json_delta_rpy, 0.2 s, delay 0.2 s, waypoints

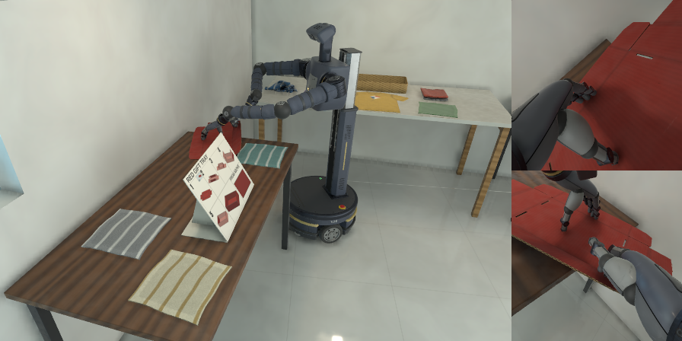R 547 -53 816, 3 34 -94, 100 -7 0, 0, tips 64 96 80, 24 81 105, 5 84 111, -13 79 105, -31 69 91. L 739 34 798, 5 -4 -100, -85 52 -6, 96, tips 15 10 123, 21 -106 124, 4 -106 125, -13 -107 121, -28 -104 102. Base. Camera 919 1997 1703, -19 -85 -50, -97 22 -1

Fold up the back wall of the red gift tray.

{"right": {"position": {"x": -16.2, "y": 23.5, "z": -0.9}, "rotation": {"roll": 0.0, "pitch": -0.1, "yaw": -8.3}, "thumb": {"thumb_x": -0.6, "thumb_y": -0.1, "thumb_z": 0.5}, "index": {"index_x": 0.0, "index_y": -0.1, "index_z": 0.0}, "middle": {"middle_x": 0.0, "middle_y": -0.1, "middle_z": 0.0}, "ring": {"ring_x": 0.1, "ring_y": -0.7, "ring_z": 0.0}, "little": {"little_x": 0.0, "little_y": -0.1, "little_z": 0.0}}, "left": {"position": {"x": 0.2, "y": 0.7, "z": -2.7}, "rotation": {"roll": -0.1, "pitch": -0.2, "yaw": 0.0}, "thumb": {"thumb_x": -0.7, "thumb_y": -3.1, "thumb_z": 0.1}, "index": {"index_x": 0.1, "index_y": -0.9, "index_z": 0.0}, "middle": {"middle_x": 0.2, "middle_y": 0.8, "middle_z": 0.4}, "ring": {"ring_x": 0.1, "ring_y": 0.8, "ring_z": 0.6}, "little": {"little_x": -0.5, "little_y": 0.0, "little_z": -0.3}}}
